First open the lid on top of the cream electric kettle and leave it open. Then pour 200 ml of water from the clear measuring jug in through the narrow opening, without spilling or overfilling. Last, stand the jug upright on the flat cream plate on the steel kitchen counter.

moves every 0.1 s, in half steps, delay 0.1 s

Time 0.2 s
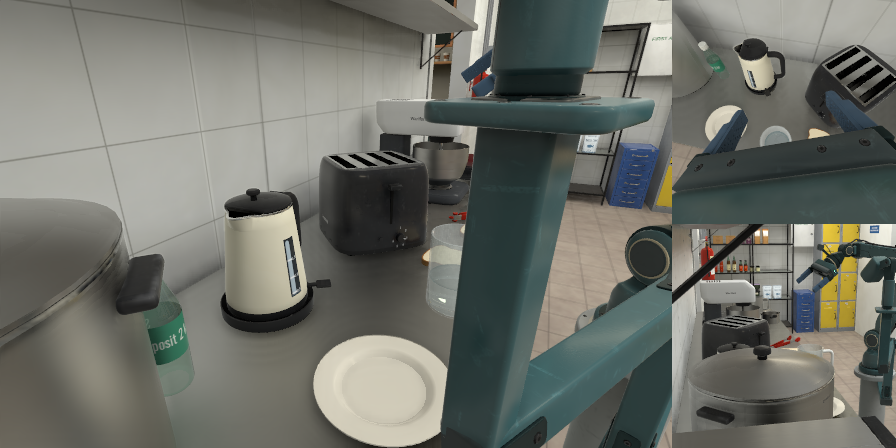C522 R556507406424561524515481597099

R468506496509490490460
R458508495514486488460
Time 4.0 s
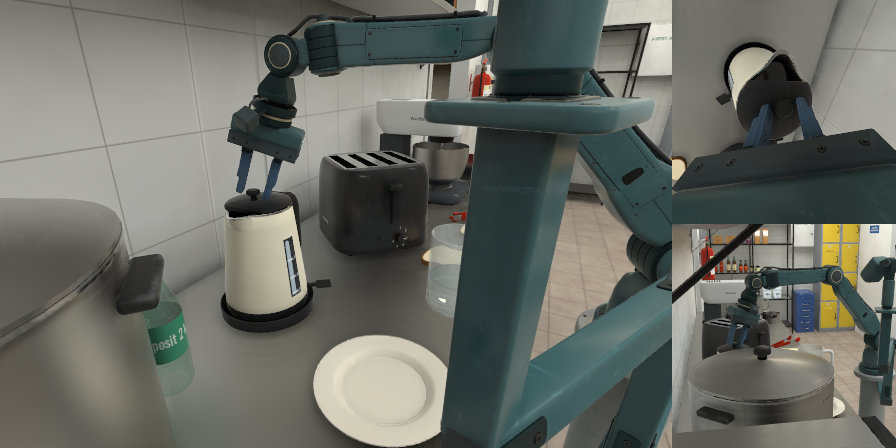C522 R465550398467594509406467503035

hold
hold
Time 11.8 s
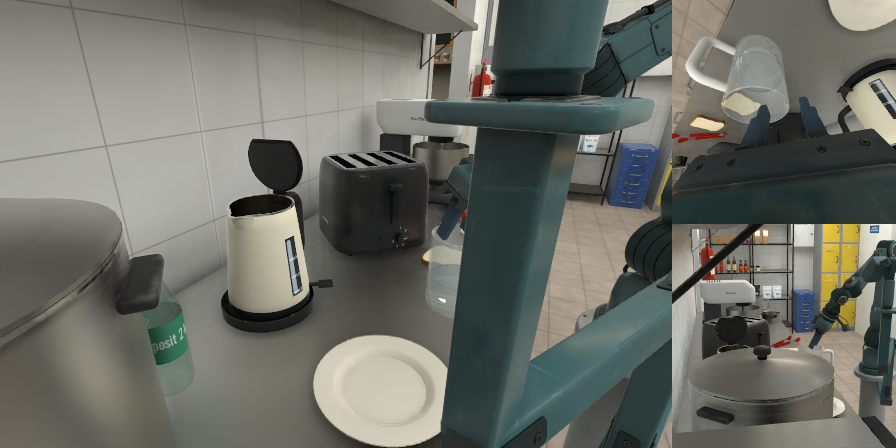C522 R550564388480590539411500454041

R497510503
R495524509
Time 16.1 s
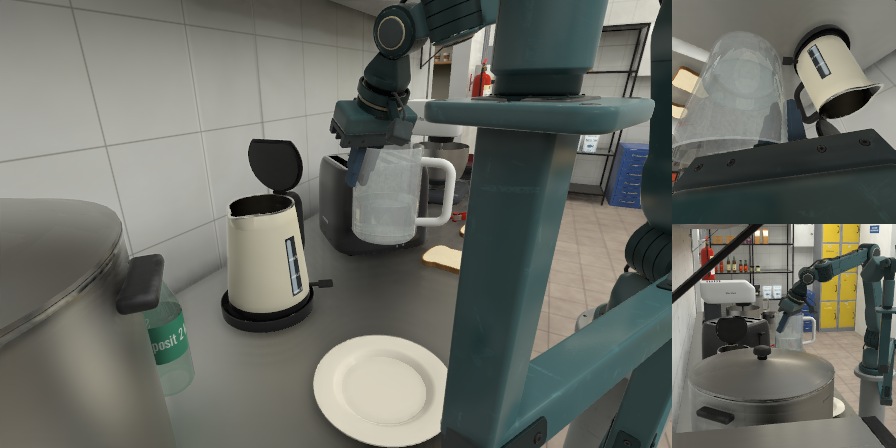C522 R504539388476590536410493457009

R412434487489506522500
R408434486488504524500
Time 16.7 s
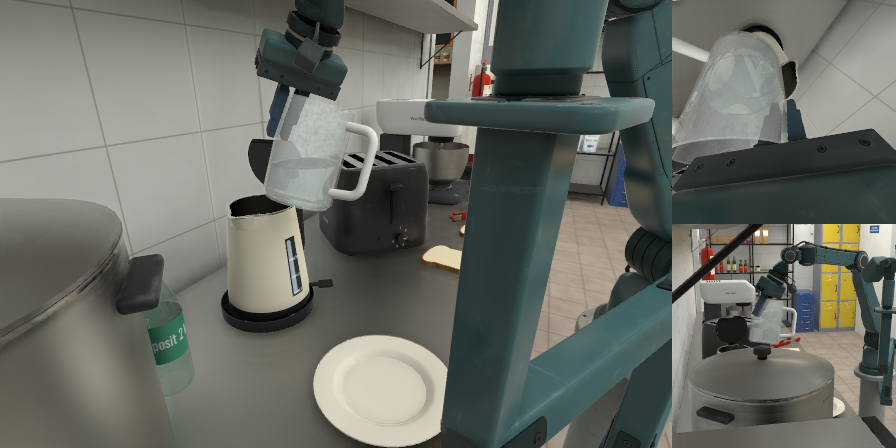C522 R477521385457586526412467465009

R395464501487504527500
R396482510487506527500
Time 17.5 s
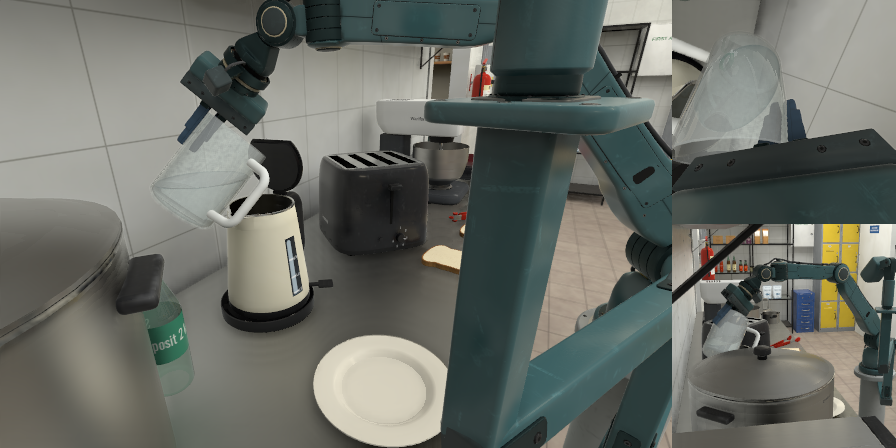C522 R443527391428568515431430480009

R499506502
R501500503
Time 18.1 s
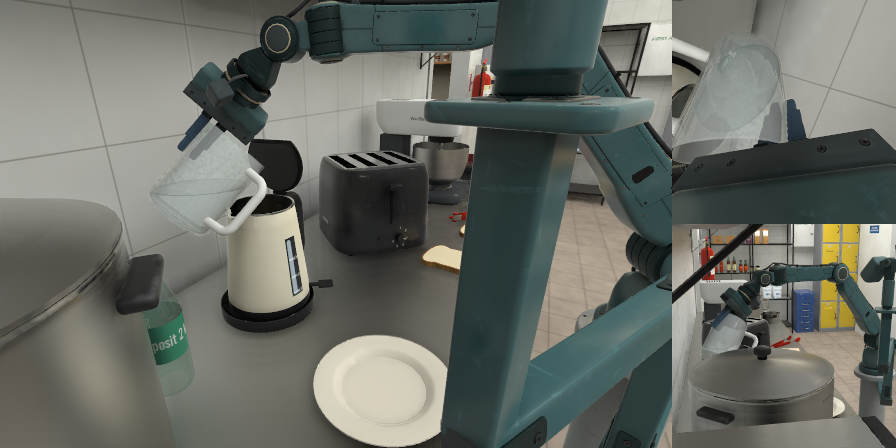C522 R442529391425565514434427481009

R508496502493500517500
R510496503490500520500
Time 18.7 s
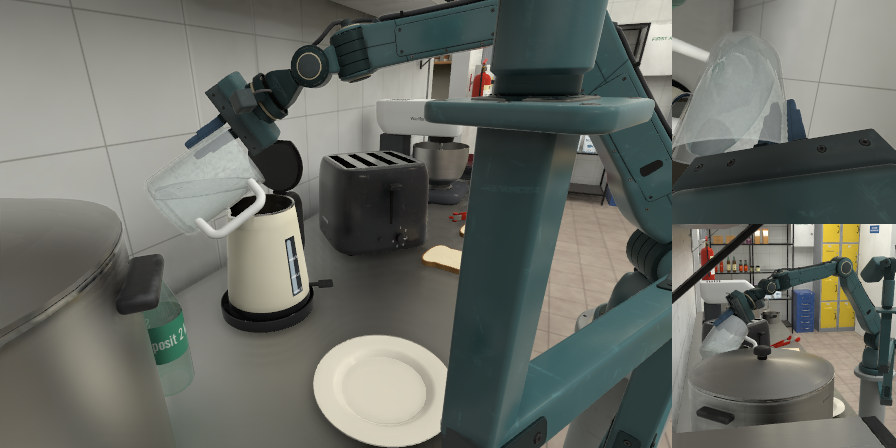C522 R445529393413548508452413490009

R513492504492500519500
R510496503493500515500
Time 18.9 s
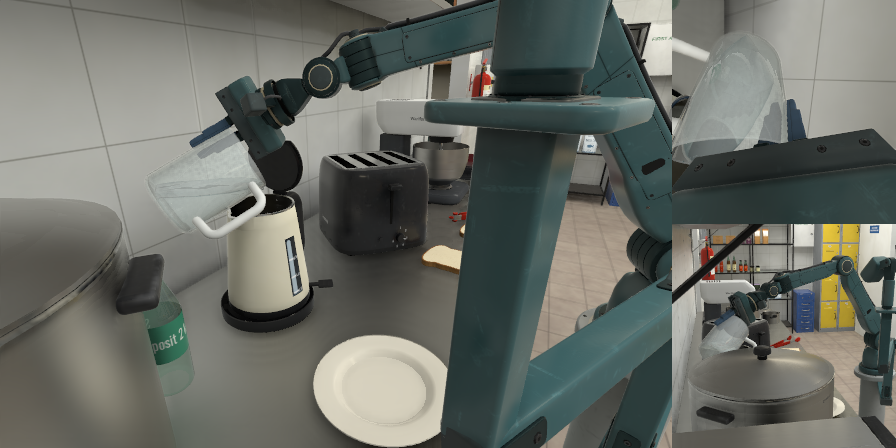C522 R446529393409541507458409493009

R506496502495500509500
R504496501496500505500
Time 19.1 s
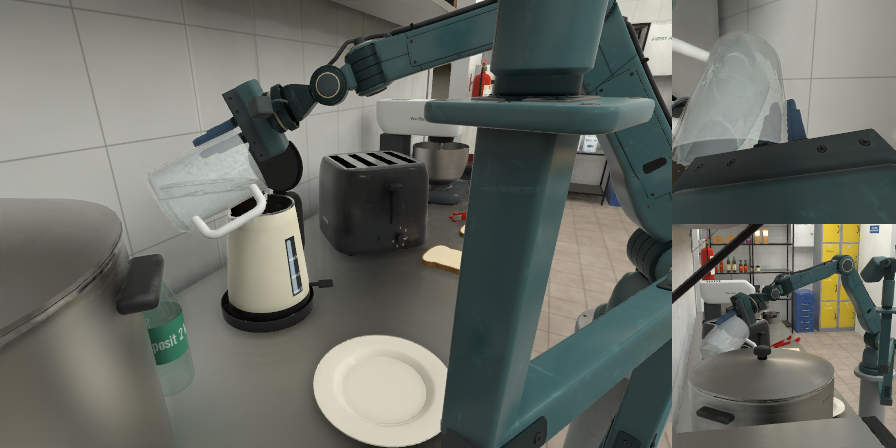C522 R447529393408538506461408494009

R502494501
R502498501499500504500
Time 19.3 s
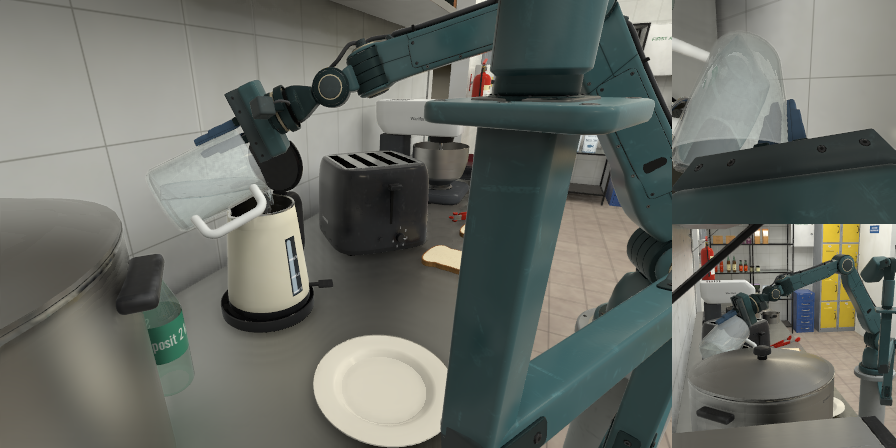C522 R447528393407537506462407495009

R502498501
R502498501499500504500
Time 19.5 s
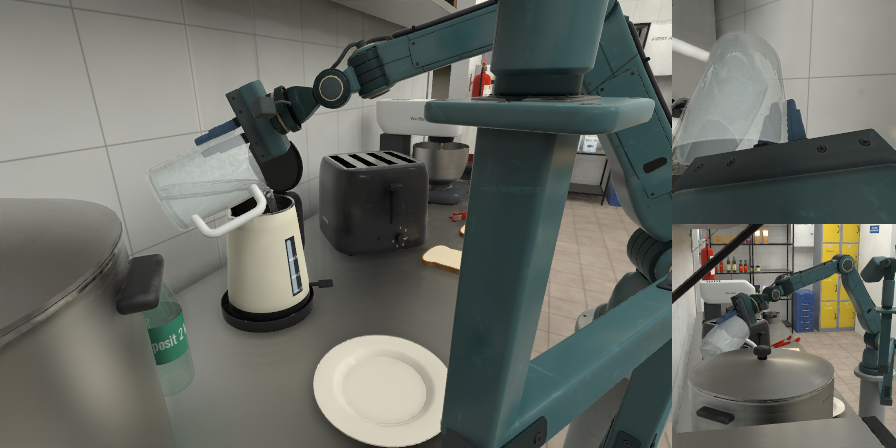C522 R447528394407536506463407495009

R502496501497500503500
R502498501497500503500
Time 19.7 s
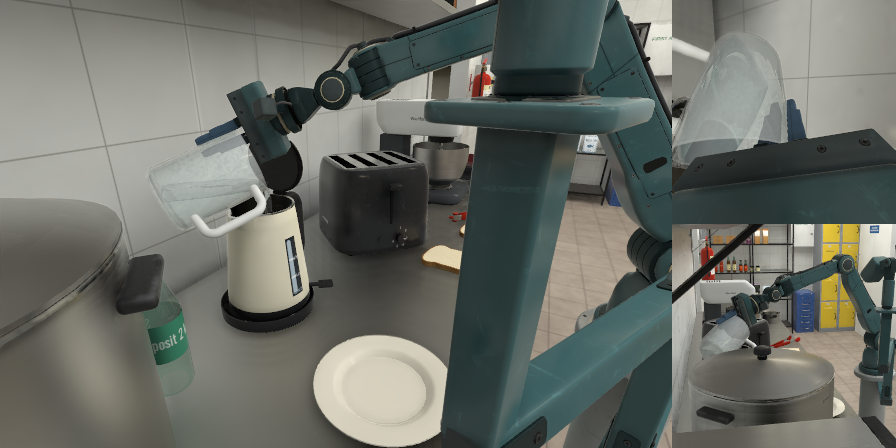C522 R447528394407535506464407495009

hold
R502498501499500504500
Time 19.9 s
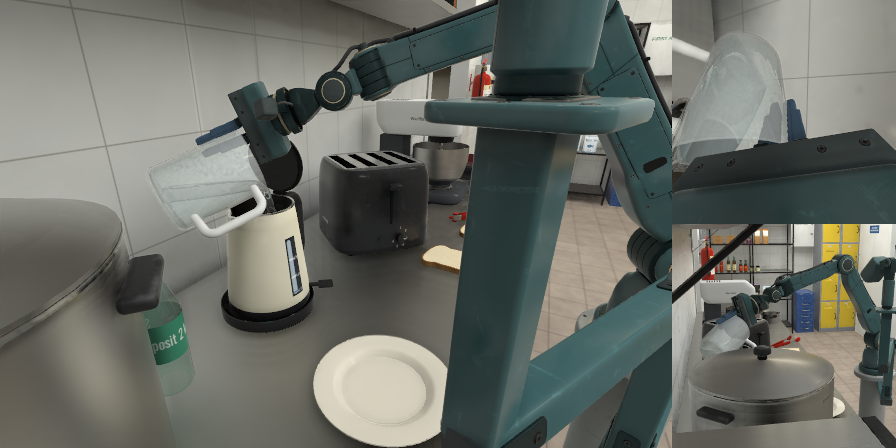C522 R448528394406535505465406496009

hold
R502498501497500503500
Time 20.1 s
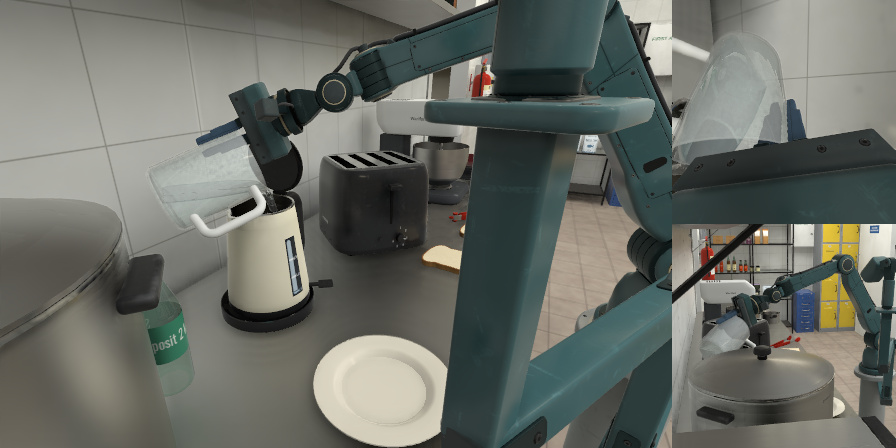C522 R448528394406534505466406496009

R502498501
R504498501499500504500
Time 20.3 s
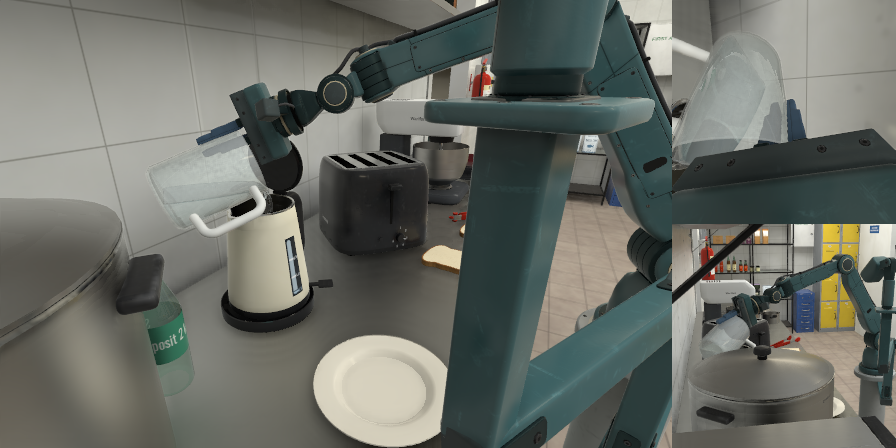C522 R448528394406533505467406497009

hold
R502498501499500504500
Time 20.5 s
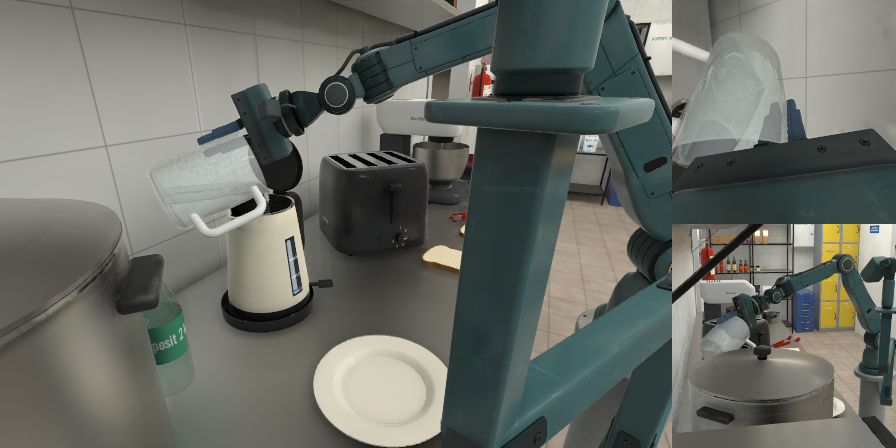C522 R448528394405532505468405497009

R502496501
R501498503497500503500
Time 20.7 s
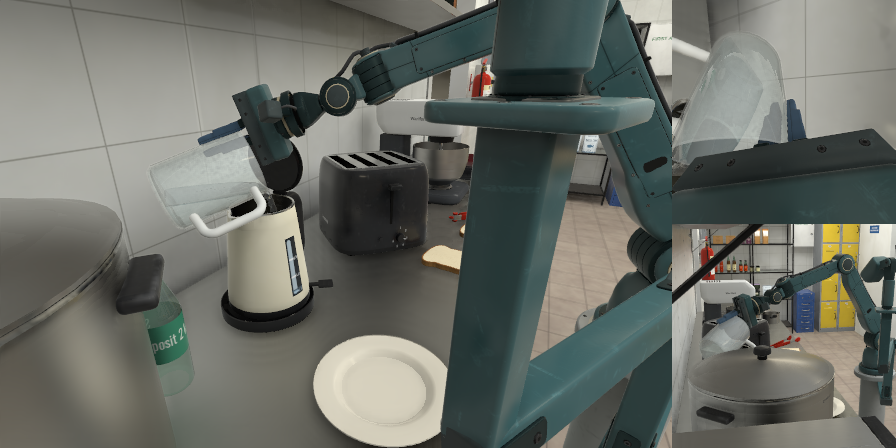C522 R448528394405531505469405497009

R502496501
R502498501
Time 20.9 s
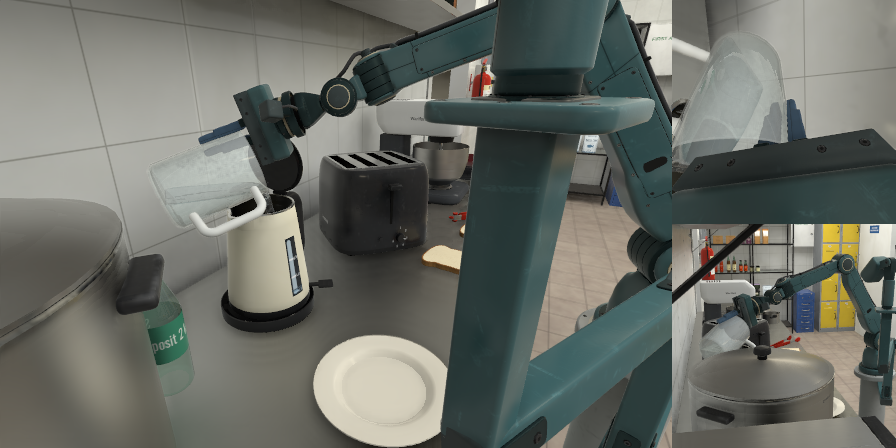C522 R448528394405530505469405498009

R502498501499500504500
R502498501
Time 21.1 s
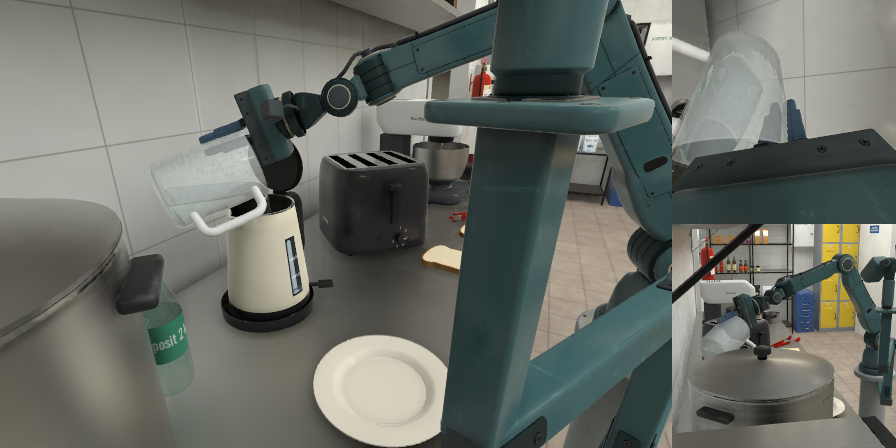C522 R449528394405530505470405498009

R502498501497500503500
hold
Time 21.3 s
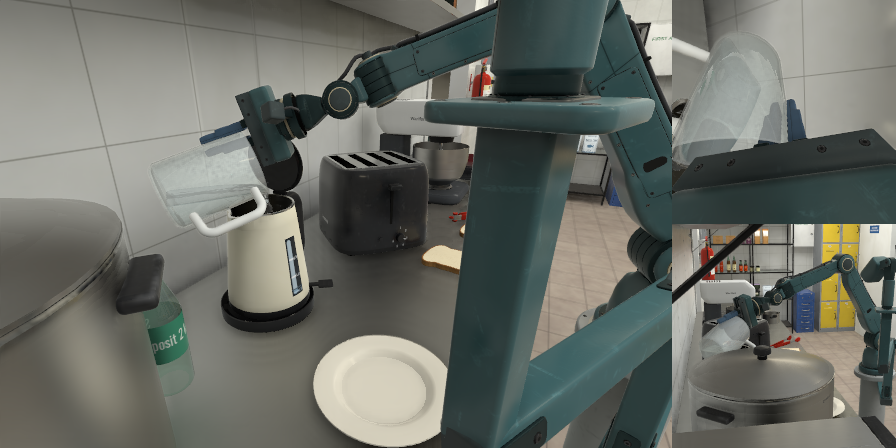C522 R449528394404529504471404499009

R499500497501500496500
R493502496505500489500
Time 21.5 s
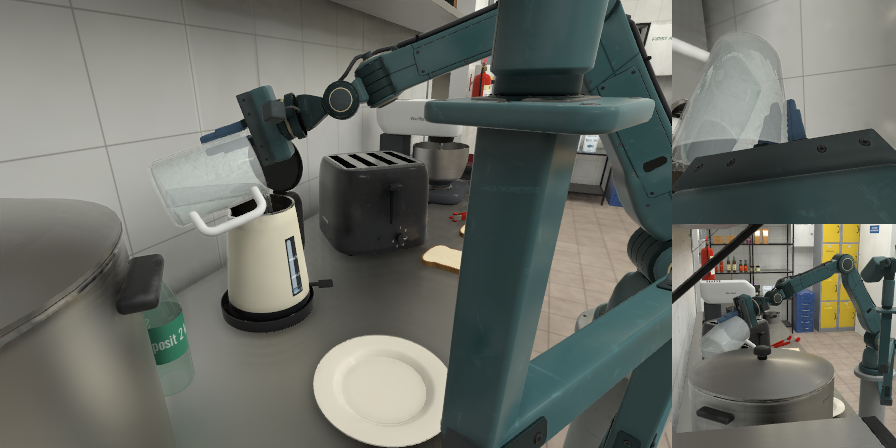C522 R449528394405530505470405498009

R485502493510500480500
R481502492512500474500
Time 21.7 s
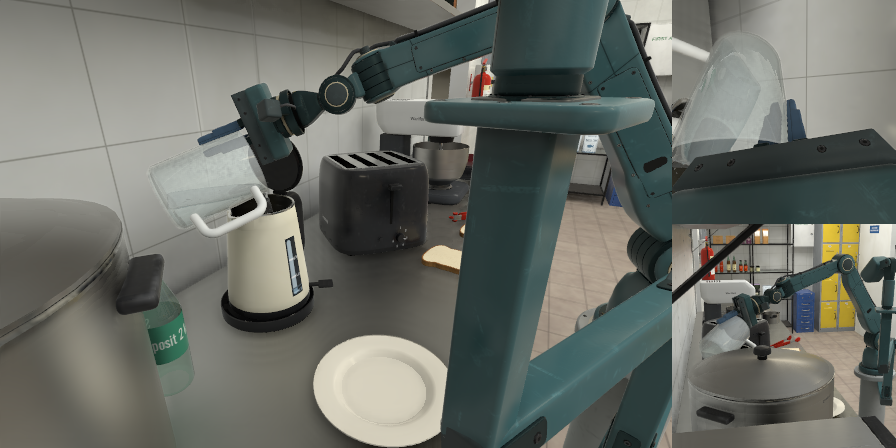C522 R447528394407537506463407494009

R482502490513500473500
R485502493513500473500
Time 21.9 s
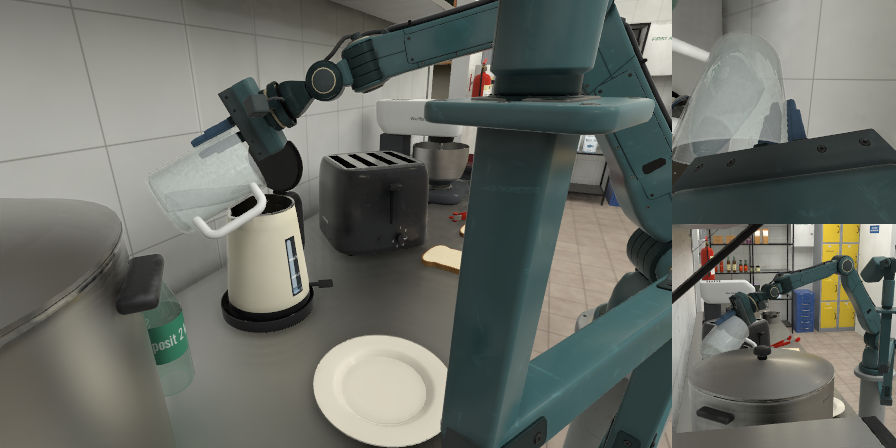C522 R445529393412547508452413490009

R487500494511500472500
R487498494510500474500
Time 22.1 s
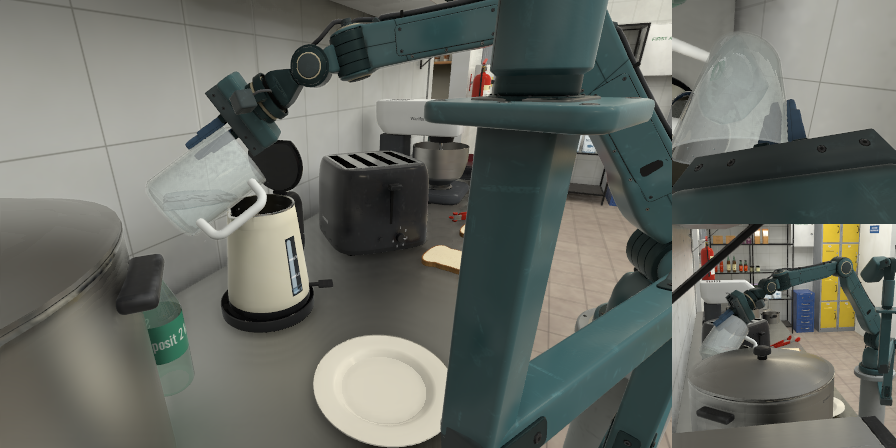C522 R444529392418556511443419486009

R489498495510500480500
R494498498509500486500
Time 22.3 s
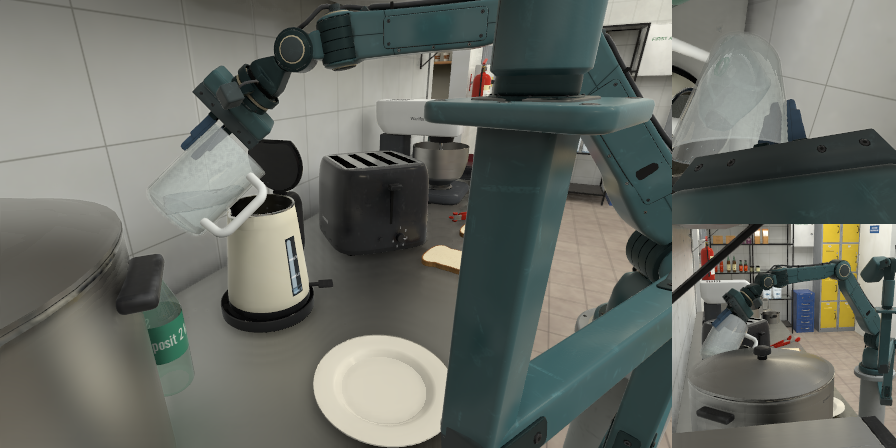C522 R443529391423563513436425482009

R499498497502500492500
R498498499501500498500
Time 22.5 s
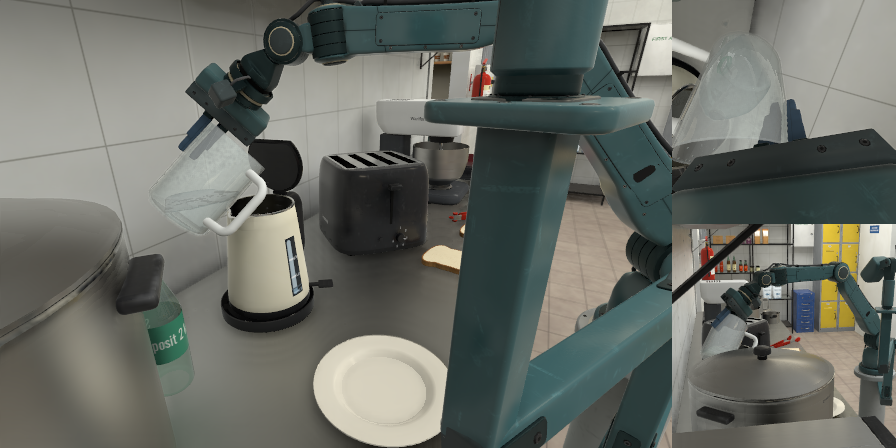C522 R442529391426565514433428481009

R500498500
hold
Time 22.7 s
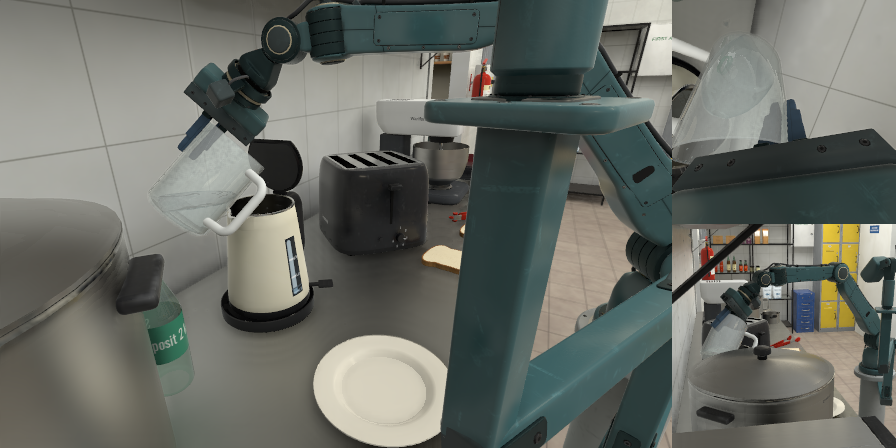C522 R442529391426565514433428481009

hold
hold
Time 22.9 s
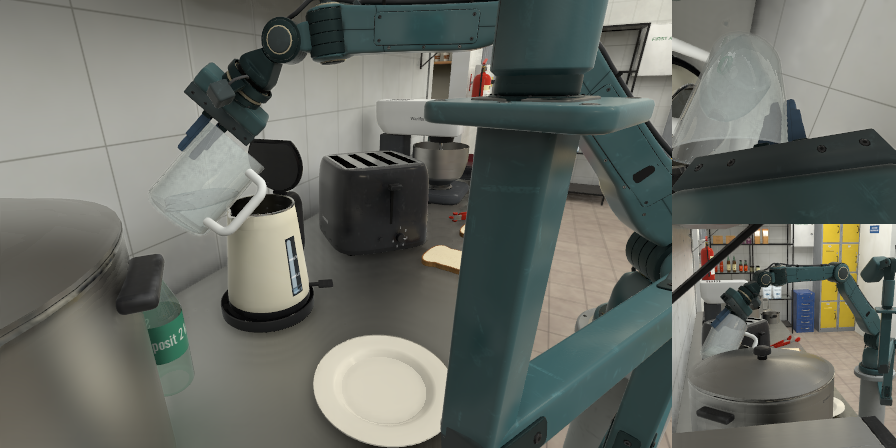C522 R442529391426565514433428481009

R502496494501498498500
R503494484501494496500
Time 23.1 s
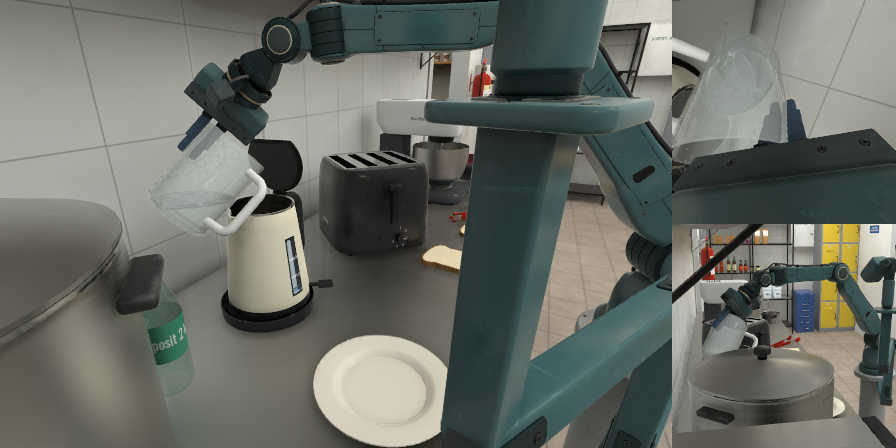C522 R443529391426566514433429480009

R505490470502490492500
R510490461505484489500
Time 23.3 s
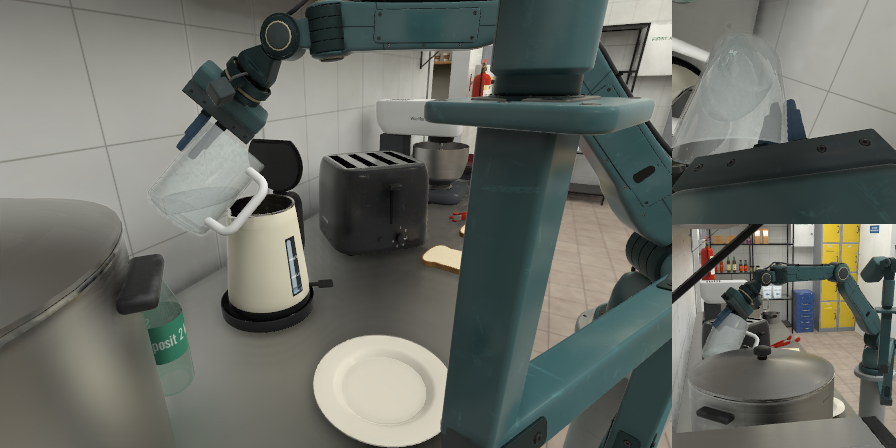C522 R443528388427568512432431477009

R518490449509478486500
R527490441511474485500
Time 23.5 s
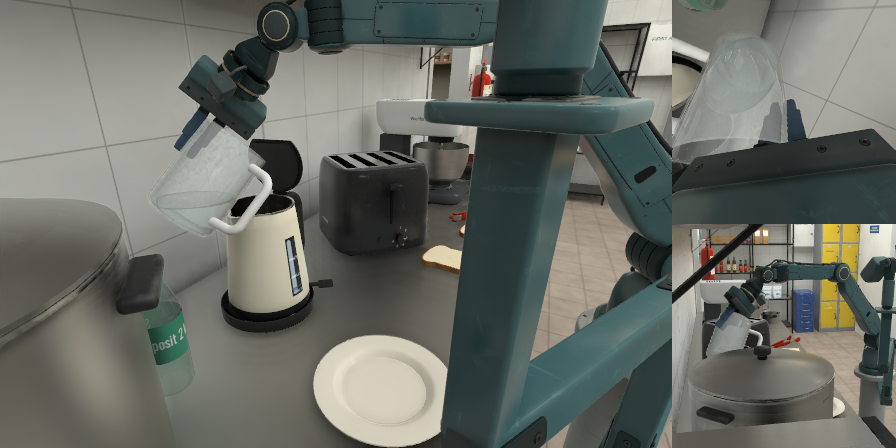C522 R444528384429570510431434472009

R535492440512472483500
R541498443512470483500
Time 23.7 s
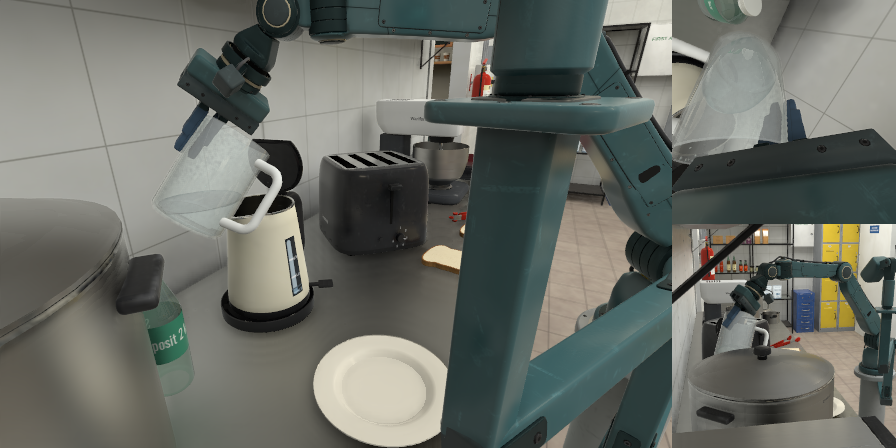C522 R448527376434575505430441459009

R547502450513470485500
R552508455512470487500
